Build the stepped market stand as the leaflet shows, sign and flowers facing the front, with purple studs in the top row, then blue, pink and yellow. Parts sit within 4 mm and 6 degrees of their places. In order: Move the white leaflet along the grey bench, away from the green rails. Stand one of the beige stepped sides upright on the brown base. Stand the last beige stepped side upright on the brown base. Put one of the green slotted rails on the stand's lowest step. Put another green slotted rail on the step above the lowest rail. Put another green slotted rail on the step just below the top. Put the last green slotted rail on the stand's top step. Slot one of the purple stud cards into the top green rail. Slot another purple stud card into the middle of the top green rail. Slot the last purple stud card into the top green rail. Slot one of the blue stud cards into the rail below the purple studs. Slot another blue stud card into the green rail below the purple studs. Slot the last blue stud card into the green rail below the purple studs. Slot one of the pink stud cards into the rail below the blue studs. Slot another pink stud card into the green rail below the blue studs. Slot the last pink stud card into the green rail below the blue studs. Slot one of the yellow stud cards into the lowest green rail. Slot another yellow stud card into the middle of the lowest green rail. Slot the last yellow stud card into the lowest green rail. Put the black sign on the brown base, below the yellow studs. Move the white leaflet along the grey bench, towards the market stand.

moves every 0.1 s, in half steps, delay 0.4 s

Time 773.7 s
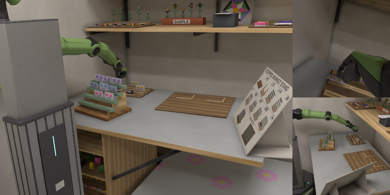C517 R447617751481593531552482584000t522547622i522559627m506534578r490533567e421545653

Rt498491503i498506500
hold
hold
Ri500505500
Ri501505500
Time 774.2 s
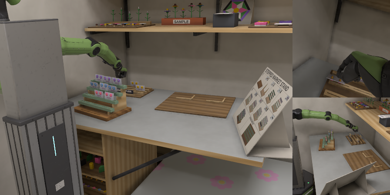C517 R447617751481593531552482584000t522547622i522559627m506534578r490533567e421545653

Rt500499500i500505500
Ri500503499
Ri500501499
Ri500499499
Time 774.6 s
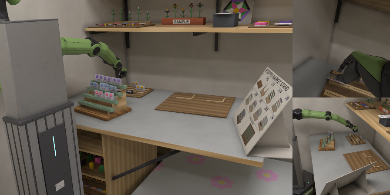C517 R447617751481593531552482584000t520538625i521566627m506534578r490533567e421545653

hold
hold
R497500497499500502500
R494502495495502504500
hold
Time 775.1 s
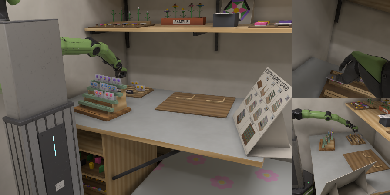C517 R447617751481593531552482584000t520537625i521569626m506534578r490533567e421545653

hold
hold
R501506498
R499518498e502520499
R500532500e502534499
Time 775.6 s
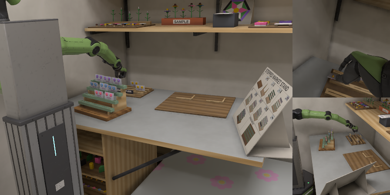C517 R446617750480593529553485584000t520537625i521569626m506534578r490533567e421545653

R500540500e500542500
R500534500e500538500
R500518500e500522500
hold
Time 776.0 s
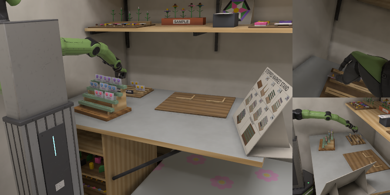C517 R446619750480593529553485584000t520537625i521569626m506534578r490533567e421546653

hold
hold
hold
R500504500502500499500
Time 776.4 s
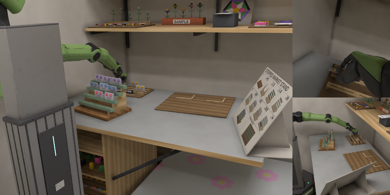C517 R446626750480593529553485584000t520537625i521569626m506534578r490533567e421553653

R498506501503500497500
R501504504505502494500
R502498508507502494500
R505490509507502494500
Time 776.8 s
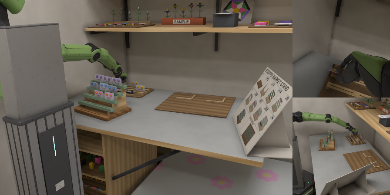C517 R446626750480593529553485584000t520537625i521569626m506534578r490533567e421553653

R505486509505502496500
R505484509507502496500
R505486509509502495500
R505490511512502492500
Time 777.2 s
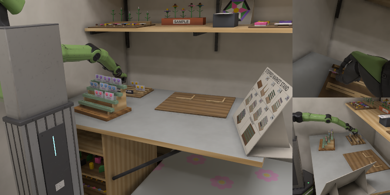C517 R446626751483593533553480583000t520537625i521569626m506534578r490533567e421554653

R505492511514504492500
R507494510515502494500
R505498509514500498500
R505500509513500500500
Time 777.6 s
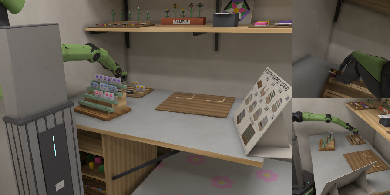C517 R448623753487592538553474581000t520537625i521569626m506534578r490533567e421553653

R504502507509500502500
R501502504504500501500
hold
hold
